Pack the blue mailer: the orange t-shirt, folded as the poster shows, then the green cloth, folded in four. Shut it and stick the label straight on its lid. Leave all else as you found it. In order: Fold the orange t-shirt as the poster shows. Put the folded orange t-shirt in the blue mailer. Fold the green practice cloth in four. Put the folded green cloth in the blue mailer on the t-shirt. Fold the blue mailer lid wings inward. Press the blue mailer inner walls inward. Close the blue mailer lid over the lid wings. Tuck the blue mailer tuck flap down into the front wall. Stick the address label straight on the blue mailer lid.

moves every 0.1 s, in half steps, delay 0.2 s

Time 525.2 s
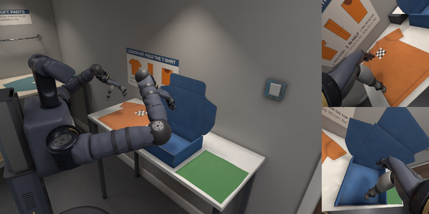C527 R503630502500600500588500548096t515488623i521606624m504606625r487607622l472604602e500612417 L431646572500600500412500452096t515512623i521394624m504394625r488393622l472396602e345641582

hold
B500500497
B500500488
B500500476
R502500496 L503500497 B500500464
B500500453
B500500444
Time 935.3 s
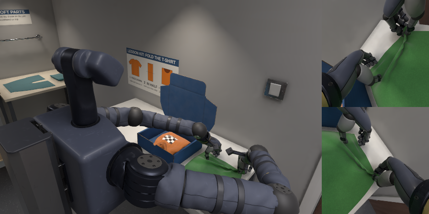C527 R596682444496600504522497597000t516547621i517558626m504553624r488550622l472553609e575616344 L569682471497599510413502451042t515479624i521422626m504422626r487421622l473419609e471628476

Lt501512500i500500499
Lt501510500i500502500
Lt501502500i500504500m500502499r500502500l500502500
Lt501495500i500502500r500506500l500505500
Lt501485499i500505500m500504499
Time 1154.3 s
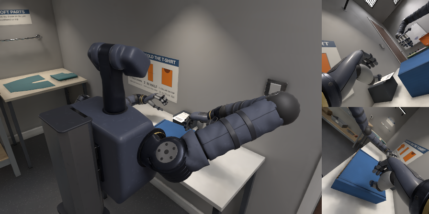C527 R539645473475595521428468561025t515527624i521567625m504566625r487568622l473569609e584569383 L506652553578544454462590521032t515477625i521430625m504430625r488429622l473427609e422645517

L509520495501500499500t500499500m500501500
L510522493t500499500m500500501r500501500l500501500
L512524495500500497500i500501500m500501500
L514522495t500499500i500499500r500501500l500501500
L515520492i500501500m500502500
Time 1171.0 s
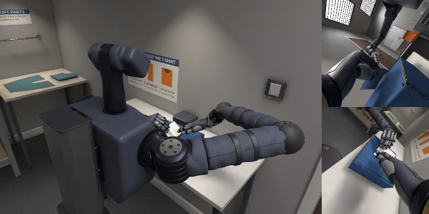C527 R546655465500600500420500560029t556604574i527644597m504653602r482645598l460622586e592596379 L509655487584544467478582552000t515459624i521447625m505448625r487449622l472450609e391659496

Re500562497 Le501500501
Re499562499
Re496564501
Re493564504
Re488566508
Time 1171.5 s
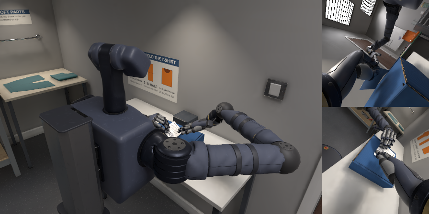C527 R547655465500600500420500560029t556604574i527644597m504653602r482645598l460622586e593613378 L509655487584544467478583552000t515459624i521447625m505448625r487449622l472450609e391659496

Re485564511
Re482564513
Re478564514
Re474566519
Re469566523
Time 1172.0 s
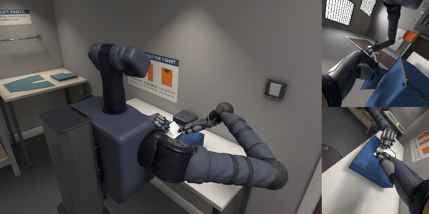C527 R547655465500600500420500560029t556604574i527644597m504653602r482645598l460622586e588631381 L509655487584544467478583552000t515459624i521447625m505448625r487449622l472450609e391659496

Re465566524
Re460564528
Re454562533
Re450558537
Re447554540
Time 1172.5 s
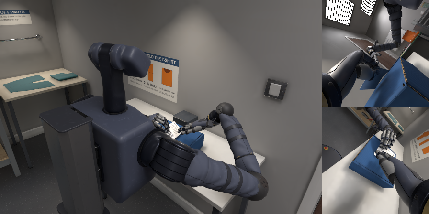C527 R547655465499600501420499560029t556604574i527644597m504653602r482645598l460622586e578649388 L509655487584544467478582552000t515459624i521447625m505448625r487449622l472450609e391659496

Re449546536
R497500497501504499500 L500500500
R495500494503508497500 L500502500
R495500494504510499500 L499504499
R492502494506510500500
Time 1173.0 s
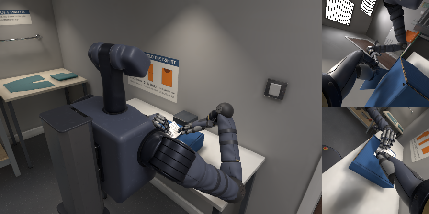C527 R546655465500600501421499562029t555604574i527644597m504653602r482645598l460622586e568659393 L509655487584543467478583552000t515459624i521447625m505448625r487449622l472450609e391659496

R489502497506512500500 L500502500
R489504497506514500500 L501502501
R487508495506516500500 L501504501500502500500
R486510496507516499500
R486510499507516499500 L500502500
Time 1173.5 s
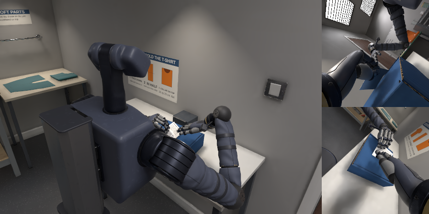C527 R544656464500600506430496571029t555604574i527644597m504653602r482645598l460622586e566663388 L509656487584543467478583552000t515459624i521447625m505448625r487449622l472450609e391659496

R484512501506516500500
R483514502508516500500 L499502499497498503500
R484514503508516500500 L500502500496496504500
R484516503507516499500 L500500500496496504500
R484518503507514499500 L500500500494496503500
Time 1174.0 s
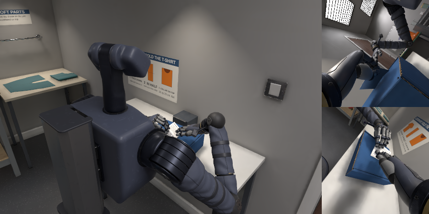C527 R539659464502599513442490581029t556604574i527644597m504653602r482645598l460622586e561668383 L509657487583544466477583551000t515459624i521447625m505448625r487449622l472450609e391659496

R486516505506514500500 L499502501494496503500
R487516506506512500500 L499500501497496503500
R487520506503508500500 L499500499497496503500t501490497i499508497m500501500
R487522506 L500500500497496503500
R490522507 L500500500497498503500
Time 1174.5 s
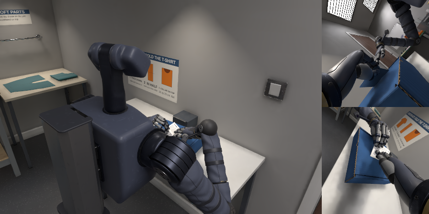C527 R536664466504598518453486587029t555604574i527644597m504653602r482645598l460622586e555673379 L509657488583545468472584546000t515459624i521447625m505448625r487449622l472450609e389658495

R491520505 L500500500497498503500
R494512503
R499502501
hold
hold
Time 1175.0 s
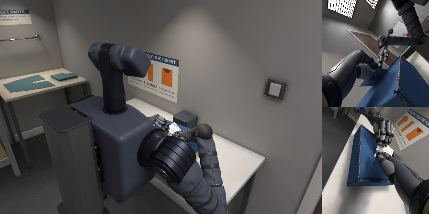C527 R533669467504598518453486587029t555604574i527644597m504653602r482645598l460622586e553674378 L509657488583546468470585544000t515459624i520447625m505447625r487449622l472450609e388658495

hold
R501504499
R501506499
R501508499 Lm500502499r500500501
R501508499
R501506499
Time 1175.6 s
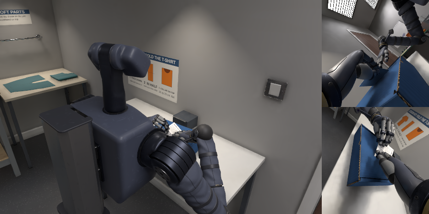C527 R533669467504598518453486587029t555604574i527644597m504653602r482645598l460622586e553675377 L509657488583546468470585544000t515459624i520447626m505447625r487449622l472450609e388658495

R501506499 Lr500503499
R500506500
R500504500
R500504500
R500506500
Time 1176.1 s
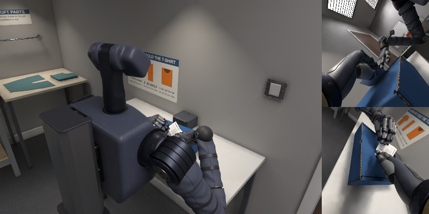C527 R534671467504598518453486587030t555604574i527644597m504653602r482645598l460622586e552675376 L509657488583546468470585544000t515459624i520447625m504448625r487449622l472450609e388658495

R499506499
R499504499
R500504500m501499501
R500506500
R500506500500500500500m501499502
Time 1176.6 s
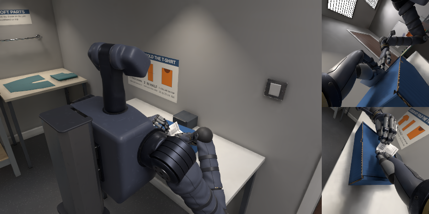C527 R534672467504598518453486587030t555604574i527644597m504654601r482645598l460622586e552675375 L509657488583546468470585544000t515459624i520447625m504448625r487449622l472450609e388658495

R500506500
Ri500499501m500497503
Rm500497504
hold
Ri500499502
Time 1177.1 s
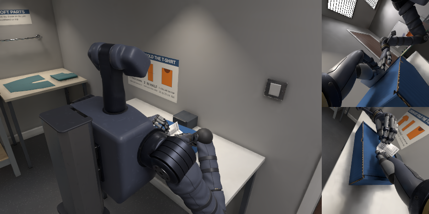C527 R534673467504598519453485587031t555604574i527644596m504655600r482645598l460622586e551676374 L509657488583546468470585544000t515459624i520447625m504448625r487449622l472450609e388658495

Rm500498503
R500504500499498499500i500498502m500496504
R501504501i500497503m501497503
R503506500497498500500m501497503
R504506502496496498500i501499500m501498502
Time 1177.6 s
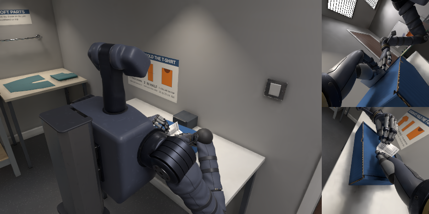C527 R534673467504598520452484587030t555604574i526643597m504654602r482645598l460622586e552676374 L509657488583546468470585544000t515459624i520447625m504448625r487449622l472450609e388658495

Ri501500500m501498501
R503506500496496498500m501498501
R503506500i500499501m501498501
R504506502496498498500i501500500m502498500
R504506502496498498500m502499499
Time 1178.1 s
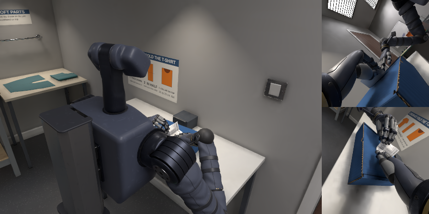C527 R534673467503598521450483585029t555604574i527643597m504653602r482645598l460622586e552675374 L509657488583546468470585544000t515459624i520447625m504448625r487449622l472450609e388658495

R501506501496498498500m501500498
R500504500496498498500i500499501m501498500
R500504500m501498502
Ri499498502m501497503
hold
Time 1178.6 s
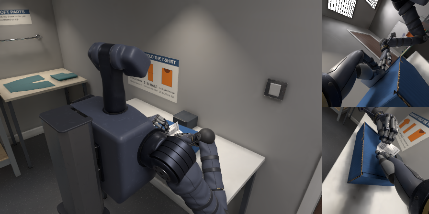C527 R535674467503598520449484584031t555604574i527644596m505655598r482645598l460622586e553675375 L509657488583546468470585544000t515459624i520447625m504448625r487449622l472450609e388658495

Rm501497504
Ri500498503
Rm500497504
R500506500i500497503m500497505
Ri500497503 L499500499500498500500
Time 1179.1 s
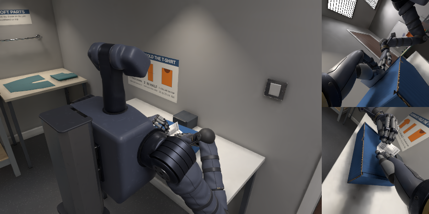C527 R535674467503598520448484584031t555604574i527644596m505654599r482645598l460622586e553675375 L509657488583546468470585544000t515459624i520447625m504448625r487450622l472450609e388658495

Rm501496505 L500500497500496500500
R500508500 L500500497500496500500
Ri500497504m501496505 L499500499500496500500
L499500499500496500500
L500500497500496500500
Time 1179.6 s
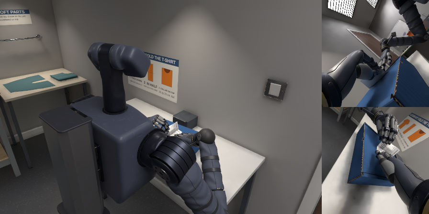C527 R534674467502598521448483584030t555604574i527644596m504655600r482645598l460622586e552675374 L509657487584546471469585543000t515459624i520447625m504448625r487450622l472450609e387658494

Rm500494506
Rm500494507
hold
Lt500490496r501503499
Rm500494507
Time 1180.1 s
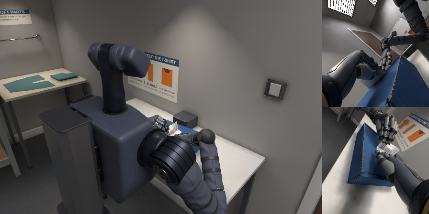C527 R534674467502598521448483584030t555604574i527644597m504654601r482645598l460622586e552675374 L509657487584546473468585542000t515459624i520447625m504448625r487450622l472450609e386658493

Lt500493497i500505498m500501499r501502499
Lt500498500i500501500m499500500r499500500
Rm501495506 Lt500501500i500499500m500499500r499498500l500499500
Ri500498502 Lt500502500i500497500m500497500r500497500l500497500
Rm501495505 Lt500503500i500496500m501496500r500495500l500496500
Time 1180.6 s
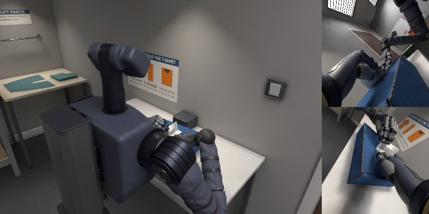C527 R534674467502598521448483584030t555604574i527643597m504654601r482645598l460622586e552675374 L509657487584546472468585542000t515460624i520447626m504448625r487450622l472450609e386658493

Lt500503500
Ri500497503m500495505
Rm500493507
Lt500503500i500496500m500496500r500495500l500494500
Lt500504500r501493500
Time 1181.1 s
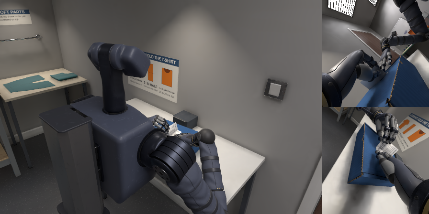C527 R534674468502598521448483584030t555604574i527643597m504654601r482645598l460622586e552675374 L509657487584546472468585542006t515464624i520443626m505444625r487445622l472446609e386658493

Lr501495500l500494500
Lt500502499m499499500l500495500
Rm501493507 Lt500504500i501498500m499497501r500498499l500495500
Lt500504500l500496500
Ri501498502 Lt500504500i500497500m500497500r500497500l500497500
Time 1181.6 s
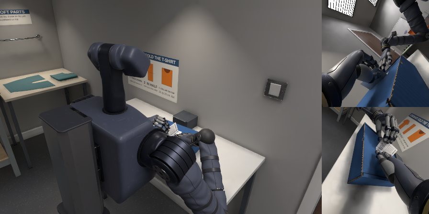C527 R534674468502598521448483584029t555604574i527643597m504653602r482645598l460622586e552675374 L509657487584546472468585542015t515469624i521439626m504440625r488439622l473437609e386658493

Rm501493508 L499500501i500498500l500498500
L496498501
Ri500498503 L493498501
L491498502
L487498504t500498500
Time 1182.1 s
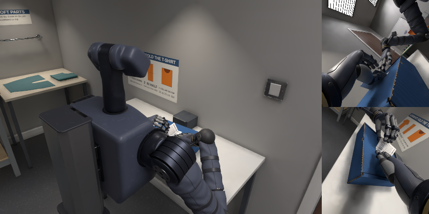C527 R534674468502598521448483584029t555604574i527643597m505654602r482645598l460622586e552675374 L508657487584546472468585542022t515474624i521437626m504437625r488436622l473434609e385657493

Ri500498502 L484500503t500497500
L481500503t501495500
Rm500493507 L480498505
L479498503t501497500
L480498505t501498500
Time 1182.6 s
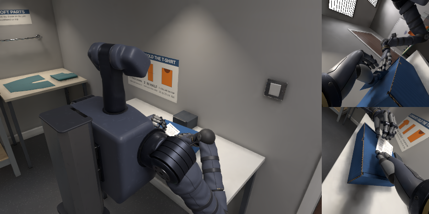C527 R534674468502598521448483584029t555604574i527643597m505653602r482645598l460622586e552675374 L503656488584546472468585542019t515471624i521437626m504437625r488436622l473434609e382655492

Ri500499501 L478498506
L477494505
Rm500494506 L479492503
Ri500499501 L480492505t500501500
L483494505
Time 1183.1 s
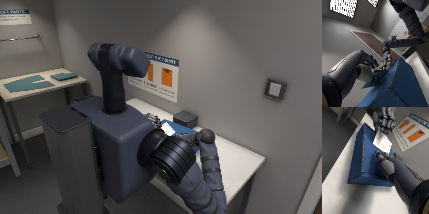C527 R534674467502598521448483584029t555604574i527643597m505653602r482645598l460622586e552675374 L497655489584546473468585542017t515469624i521437626m504437625r488436622l473434609e376651490

L489496502
Ri500499501 L494498500t500501500
L499498501
hold
Rm500494507
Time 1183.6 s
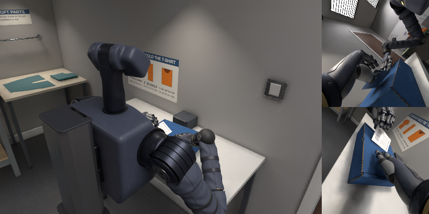C527 R534674467502598521448483584029t555604574i527643597m504653602r482645598l460622586e552675374 L494654489584546472468585542019t515470624i521437626m504437625r488436622l473434609e374649490

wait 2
L501502501
hold
Ri500499502m500494506
Lt499500500
hold
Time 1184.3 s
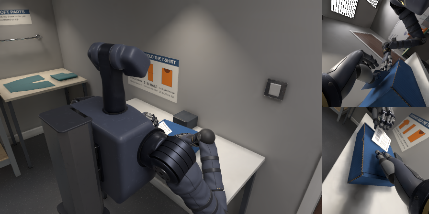C527 R534674467502598521448483584030t555604574i527643597m504653602r482645598l460622586e552675374 L494654489584546472468585542019t515470624i521437626m504437625r488436622l473434609e374649490

hold
R501504501i500498502 L501500501
R503500500 L501498501
R503496500 L504498502
R503492500i500500499 L506496500t501500500
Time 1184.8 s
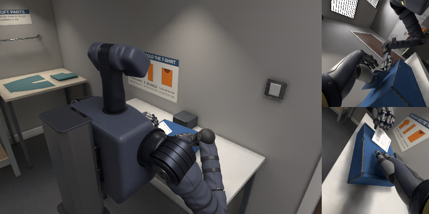C527 R534673467502598521448484584029t555604574i527643598m504653603r482645598l460622586e553675375 L494654490584546472468585542019t514470624i521437626m504437625r488436622l473434609e374649490

R500490500i500501499 L507498499
R500488500 L507498496500498500500
R500488500i500501499m499498502 L509500498
R500488500m500502498 L513500496
R500492500m500505495 L516498497500498500500
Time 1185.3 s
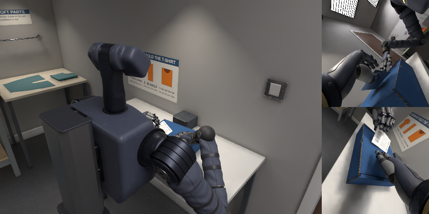C527 R535671467503598519448485584027t555604574i527643597m504648608r482645598l460622586e554674377 L496653489585546473467585542019t515470624i521437626m504437625r488436622l473434609e375650491

R499494499 L517498495
R496496496m500503497 L519500494500498500500
R495496494 L520500492
R495498491 L522500494500496500500
R495498491 L520498495
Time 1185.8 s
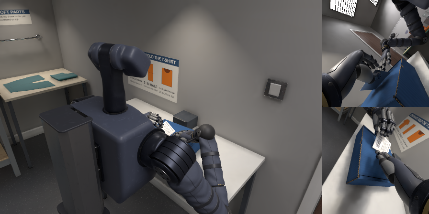C527 R534669467503598519448486584030t555604574i527643597m504653602r482645598l460622586e554674378 L501653488585546474467585541019t515470624i521437626m504437625r488436622l473434609e378652492

R495498491 L517498495
R495500494 L514500495500498500500t500500499
R496500496 L514502498
L513502496
L511504498t499501500
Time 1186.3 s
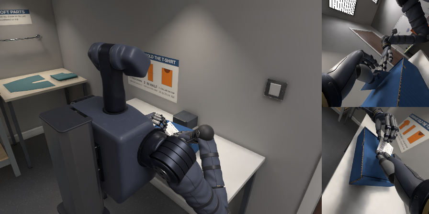C527 R533669465503598519448486584030t555604574i527644597m504653602r482645598l460622586e554674376 L506653487586546476466585540019t515470624i521437626m504437625r488436622l473434609e382654493

L510504499
L510506499
L507508499t500500501
L504506499501500501500
L503504500504500504500
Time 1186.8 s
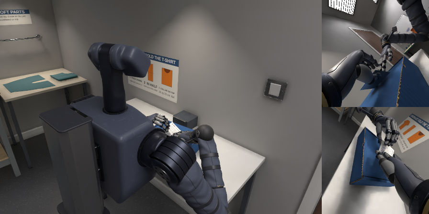C527 R532669465503598519448486584030t555604574i527644597m504653602r482645598l460622586e554674376 L509654486586546476466585540020t515471624i521437626m504437625r488436622l473434609e384656494

L501504499505500509500
L501504499507500510500
L501502499509498510500
L501502499511500512500
R500500500 L501502499509500513500
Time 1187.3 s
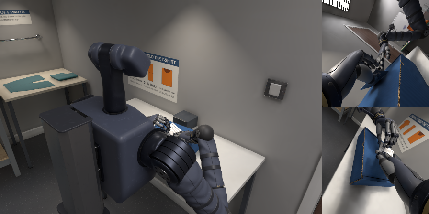C527 R532669465503598519448486584030t555604574i527644597m504653602r482645598l460622586e554674376 L510656486582554480459579545019t515471625i521437626m504437625r488436622l473434609e384651498

L501502499508500512500t501499500
L500502497507500510500
L501502499507500510500
L501502499508500509500
L501502499507500507500
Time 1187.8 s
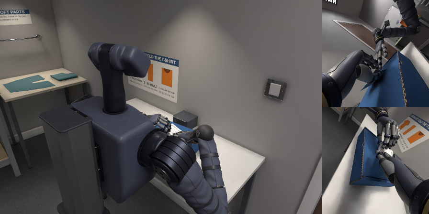C527 R532669465503598519448486584030t555604574i527644597m504653602r482645598l460622586e554674376 L510657486575564484451571551018t515470625i521437626m504437625r488436622l473434609e384643505

L500504497508500509500
L501502499508498509500
L500500500504498507500t499501500
hold
hold
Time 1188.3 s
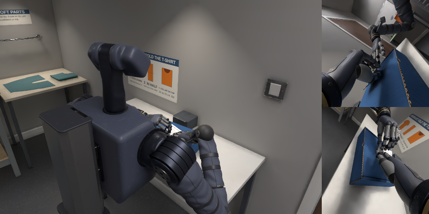C527 R533669465503598519448486584030t555604574i527644597m504653602r482645598l460622586e554674376 L510658486570570489445563555018t515470625i521437626m504437625r488436622l473434609e385637509

hold
hold
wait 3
L499500499500502500500t500500499
L500500500500504500500
L500500500500506500500
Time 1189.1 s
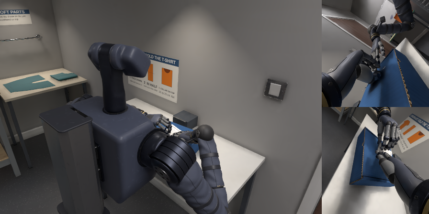C527 R532669465503598519448486584030t555604574i527644597m504653602r482645598l460622586e554674376 L510658486570571488445563555019t515471624i521437626m504437625r488436622l473434609e385637509

L499500501500506500500
L500500503500504500500t501499500
L500500503501506499500t501499501
hold
L500500500500504500500
